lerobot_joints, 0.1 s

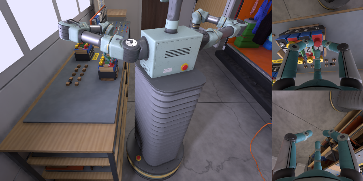R joints 117 85 -105 125 -123 122 108, 328 -421 232, 0 0 -100, 33 94 0, 34, tips 0 -25 146, 22 12 147, -22 12 147. L joints 109 55 -112 125 -113 94 -139, 399 259 180, 0 0 -100, -100 -3 0, 26, tips 0 22 147, 18 -10 146, -18 -10 147. Torso joints 380. Base. Camera -640 439 729, 72 -27 -64, -35 -94 1
{"right_j1.pos": 117.0, "right_j2.pos": 85.0, "right_j3.pos": -105.1, "right_j4.pos": 125.5, "right_j5.pos": -123.1, "right_j6.pos": 121.6, "right_j7.pos": 108.3, "right_grip.pos": 24, "right_thumb_x.pos": 0.0, "right_thumb_y.pos": -25.2, "right_thumb_z.pos": 146.4, "right_index_x.pos": 21.8, "right_index_y.pos": 12.5, "right_index_z.pos": 146.8, "right_middle_x.pos": -21.5, "right_middle_y.pos": 12.4, "right_middle_z.pos": 146.9, "left_j1.pos": 108.8, "left_j2.pos": 55.4, "left_j3.pos": -111.7, "left_j4.pos": 125.4, "left_j5.pos": -113.4, "left_j6.pos": 94.3, "left_j7.pos": -139.3, "left_grip.pos": 18, "left_thumb_x.pos": 0.0, "left_thumb_y.pos": 21.7, "left_thumb_z.pos": 146.6, "left_index_x.pos": 18.1, "left_index_y.pos": -10.4, "left_index_z.pos": 146.4, "left_middle_x.pos": -17.8, "left_middle_y.pos": -10.4, "left_middle_z.pos": 146.6, "t1.pos": 380.3, "forward.pos": 0.0, "left.pos": 0.0, "turn_left.pos": 0.0}

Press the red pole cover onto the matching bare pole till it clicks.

{"right_j1.pos": 117.0, "right_j2.pos": 85.0, "right_j3.pos": -105.1, "right_j4.pos": 125.5, "right_j5.pos": -123.1, "right_j6.pos": 121.5, "right_j7.pos": 108.3, "right_grip.pos": 24, "right_thumb_x.pos": 0.0, "right_thumb_y.pos": -24.9, "right_thumb_z.pos": 146.4, "right_index_x.pos": 22.2, "right_index_y.pos": 13.1, "right_index_z.pos": 146.8, "right_middle_x.pos": -22.2, "right_middle_y.pos": 12.9, "right_middle_z.pos": 147.0, "left_j1.pos": 108.7, "left_j2.pos": 55.4, "left_j3.pos": -111.8, "left_j4.pos": 125.2, "left_j5.pos": -113.5, "left_j6.pos": 94.2, "left_j7.pos": -139.4, "left_grip.pos": 21, "left_thumb_x.pos": 0.0, "left_thumb_y.pos": 22.3, "left_thumb_z.pos": 146.0, "left_index_x.pos": 20.0, "left_index_y.pos": -11.4, "left_index_z.pos": 146.7, "left_middle_x.pos": -19.8, "left_middle_y.pos": -11.5, "left_middle_z.pos": 146.8, "t1.pos": 380.3, "forward.pos": 0.0, "left.pos": 0.0, "turn_left.pos": 0.0}
